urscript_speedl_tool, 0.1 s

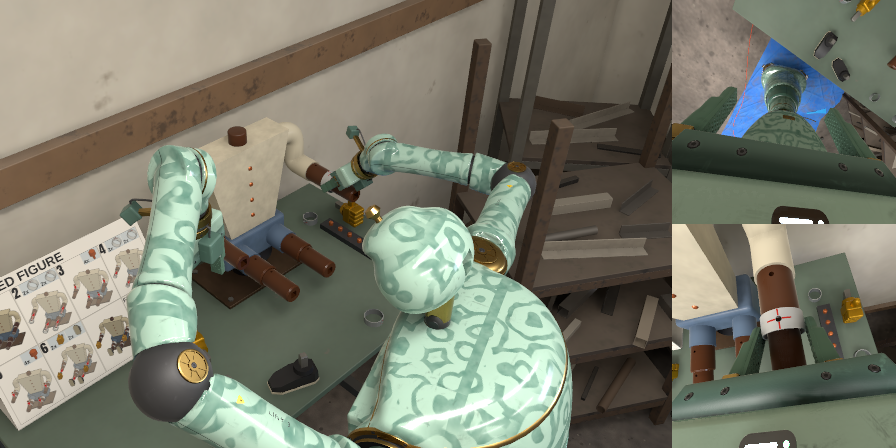R 19 1005 1461, -52 71 48, 69 1 72, 50. L -194 756 805, 0 100 0, 41 0 91, 110. Base. Camera 1268, 1 61 79, 100 -2 0

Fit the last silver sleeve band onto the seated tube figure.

speedl(in_tool([0.057, 0.001, 0.059, 0.00, 0.00, 0.00]), a=5) # right
rq_move(160) # right
speedl(in_tool([0.000, 0.000, 0.000, 0.00, 0.00, 0.00]), a=5) # left
rq_move(0) # left
set_base([0.000, 0.000, 0.00])
